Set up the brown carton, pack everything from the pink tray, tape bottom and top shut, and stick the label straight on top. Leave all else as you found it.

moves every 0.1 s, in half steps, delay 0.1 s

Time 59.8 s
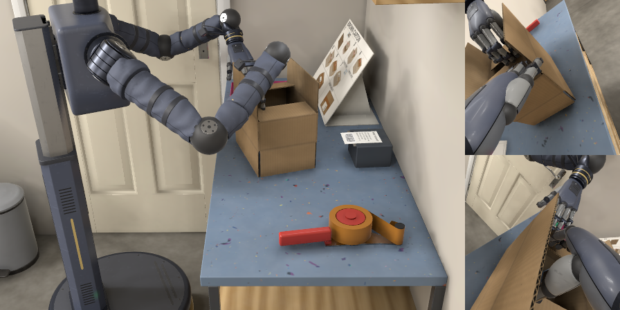C529 R512670647497599514475486596096t516495625i521606624m505606625r487607622l472603603e477658562 L497678694502600496475504597031t555396574i527357597m504342596r482355597l461377585e431663756

R498522506478500496500t499499500 L500502502502500502500m500505506
R500522504482500495500t499498499 L502496504500498500500
R500516502488500497500t499497499 L509474511496488496500
Rt499496499 L514448521490478495500i501500500m501499499
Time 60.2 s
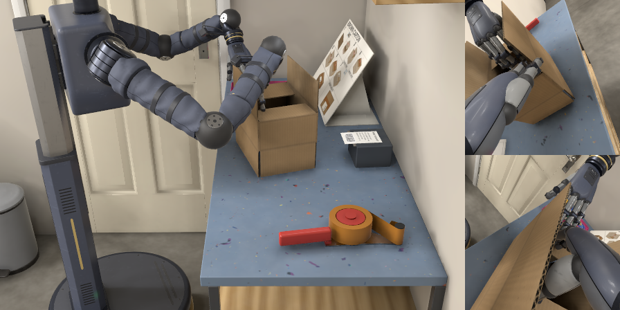C529 R511673647501600499475502597096t515493624i521606624m504606625r487607622l472603603e481656566 L497676696502600495472505596028t555396574i526357597m503348603r482355597l461377585e431663757

Rt499495499 L518436523485474493500
R502506498t500495499 L520438523485472491500m501499499
Rt500495498 L527446514485470491500
Rt500495498 L538456503485472491500
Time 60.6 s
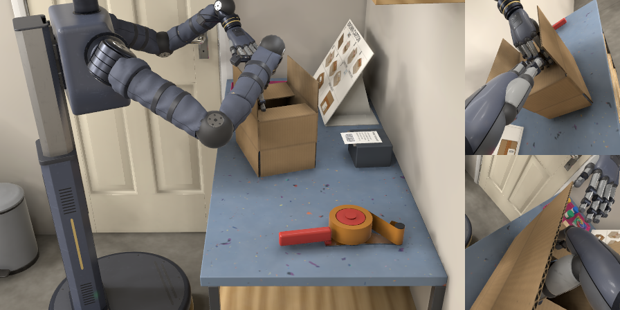C529 R511673648501600498475502597096t515490624i521606624m504606625r487607622l472603603e481656566 L502663700510598486453517587029t555396574i527357597m504347602r482355597l461377585e429661760

L555472484487472491500
Rm500502499 L568486469487474493500
Rt500497499 L577498459487474493500
Rt500497499 L581504454487474491500
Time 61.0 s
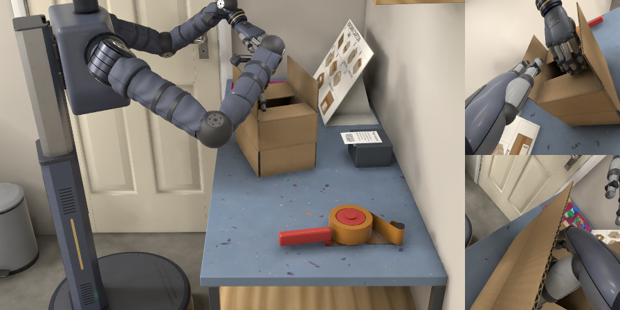C529 R511673648501600498475502597096t515488623i521606624m504606625r487607622l472603603e481656566 L516659695519596479438528573029t555396574i527357597m505347602r482355597l461377585e434661754

L581506452487476491500
Rt500498499 L575506455489478493500
Rt500499499 L548504471494486494500
Rt500500499 L517502489498494496500
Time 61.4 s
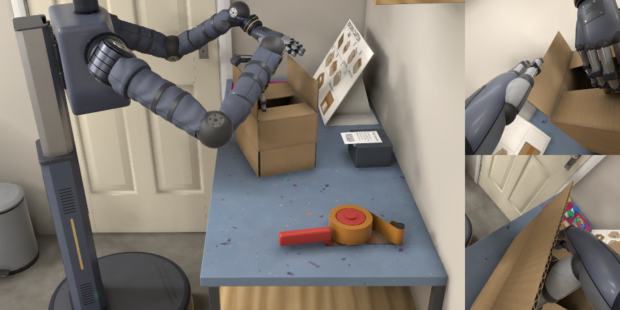C529 R512673648501600498475502597096t515487622i521606624m504606625r487607622l472603603e481656566 L530659686526593476430536562029t555396574i527357597m505347602r482355597l461377585e439661746

Rt501500500m499501501
Rt500502501 L498502502
Rt504503501
Rt502505501
